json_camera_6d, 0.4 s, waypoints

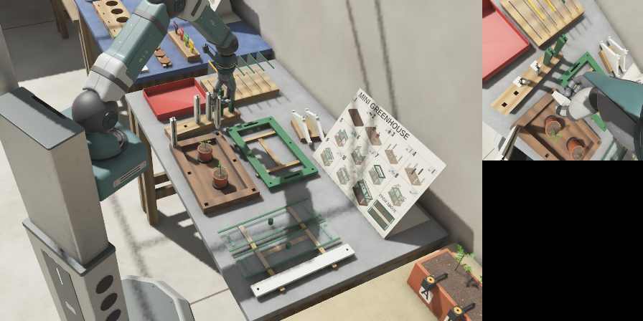R -96 -204 1763, -55 78 29, 65 19 74, 6, tips 17 45 120, 23 65 94, 5 69 99. Base. Camera 1233, 5 -73 -68
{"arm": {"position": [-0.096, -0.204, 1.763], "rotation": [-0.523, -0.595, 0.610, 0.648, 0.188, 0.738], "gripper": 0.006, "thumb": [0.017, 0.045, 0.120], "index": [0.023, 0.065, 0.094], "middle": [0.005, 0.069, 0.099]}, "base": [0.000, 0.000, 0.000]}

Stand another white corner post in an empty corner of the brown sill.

{"arm": {"position": [-0.089, -0.189, 1.777], "rotation": [-0.447, -0.626, 0.639, 0.683, 0.222, 0.696], "gripper": 0.000, "thumb": [0.017, 0.056, 0.116], "index": [0.022, 0.064, 0.094], "middle": [0.005, 0.067, 0.099]}, "base": [0.000, 0.000, 0.000]}
